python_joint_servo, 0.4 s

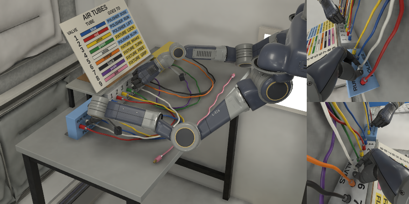R joints 14 58 -60 59 59 -40 -75, 704 -3 55, 73 -4 -69, 5 100 0, 1, tips 16 36 124, 16 58 125, 7 45 63, -10 43 56, -22 42 51. L joints 37 60 -37 43 79 -67 -122, 706 315 55, 68 4 -73, -5 100 0, 1, tips 15 -35 125, 17 -57 126, 6 -45 62, -11 -43 56, -22 -42 51. Torso joints 596. Base. Camera -171 1330 933, 44 -74 -52, -86 -50 -1
right.servo_j([0.248, 1.010, -1.041, 1.032, 1.038, -0.690, -1.310])
right.gripper.move(0.001)
right.move_thumb(0.016, 0.036, 0.124)
right.move_index(0.016, 0.058, 0.125)
right.move_middle(0.007, 0.045, 0.063)
right.move_ring(-0.010, 0.043, 0.056)
right.move_little(-0.022, 0.042, 0.051)
left.servo_j([0.641, 1.040, -0.650, 0.757, 1.382, -1.175, -2.122])
left.gripper.move(0.001)
left.move_thumb(0.015, -0.035, 0.125)
left.move_index(0.017, -0.057, 0.126)
left.move_middle(0.006, -0.045, 0.062)
left.move_ring(-0.011, -0.043, 0.056)
left.move_little(-0.022, -0.042, 0.051)
torso.move(0.596)
base.move(0.000, 0.000, 0.000)

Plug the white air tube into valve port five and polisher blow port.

right.servo_j([0.240, 1.016, -1.038, 1.014, 1.046, -0.687, -1.320])
right.gripper.move(0.000)
right.move_thumb(0.014, 0.050, 0.119)
right.move_index(0.018, 0.045, 0.120)
right.move_middle(0.007, 0.045, 0.062)
right.move_ring(-0.010, 0.044, 0.056)
right.move_little(-0.021, 0.042, 0.051)
left.servo_j([0.631, 1.051, -0.645, 0.734, 1.385, -1.172, -2.132])
left.gripper.move(0.000)
left.move_thumb(0.018, -0.055, 0.118)
left.move_index(0.019, -0.040, 0.120)
left.move_ring(-0.011, -0.044, 0.055)
left.move_little(-0.021, -0.042, 0.051)
